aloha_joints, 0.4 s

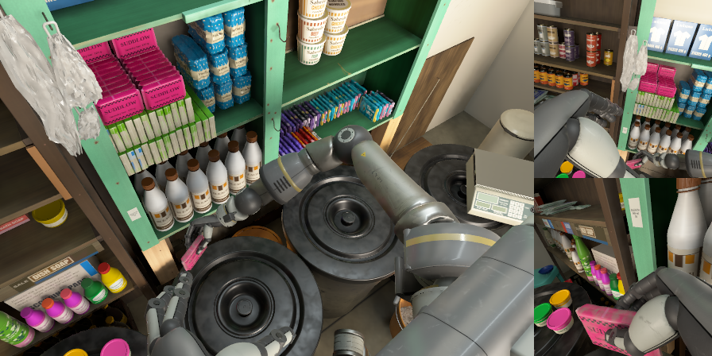R joints 98 63 -115 90 -142 -3 -67, 671 -262 878, 18 76 -62, 97 -26 -3, 13, tips 12 25 104, 18 51 105, 3 50 105, -10 49 102, -23 48 91. L joints 127 37 -39 101 -77 89 -97, 448 47 1462, -15 -74 -66, -97 23 -4, 81, tips 13 10 103, 18 -89 104, 3 -89 105, -11 -90 102, -24 -88 86. Torso joints 213. Camera 405 136 1772, 10 -60 -79, -98 -19 2
[2.215, 0.644, -0.676, 1.770, -1.335, 1.558, -1.692, 1.00, 0.013, 0.010, 0.103, 0.018, -0.089, 0.104, 0.003, -0.089, 0.105, -0.011, -0.090, 0.102, -0.024, -0.088, 0.086, 1.703, 1.094, -2.016, 1.569, -2.480, -0.051, -1.177, 0.16, 0.012, 0.025, 0.104, 0.018, 0.051, 0.105, 0.003, 0.050, 0.105, -0.010, 0.049, 0.102, -0.023, 0.048, 0.091, 0.213]

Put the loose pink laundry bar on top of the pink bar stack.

[2.215, 0.645, -0.676, 1.770, -1.335, 1.558, -1.692, 1.00, 0.013, 0.010, 0.103, 0.018, -0.089, 0.104, 0.003, -0.089, 0.105, -0.011, -0.090, 0.102, -0.024, -0.088, 0.086, 1.854, 1.234, -1.876, 1.828, -2.427, 0.401, -1.094, 0.00, 0.011, 0.045, 0.097, 0.017, 0.042, 0.102, 0.003, 0.047, 0.104, -0.010, 0.048, 0.101, -0.022, 0.047, 0.091, 0.213]
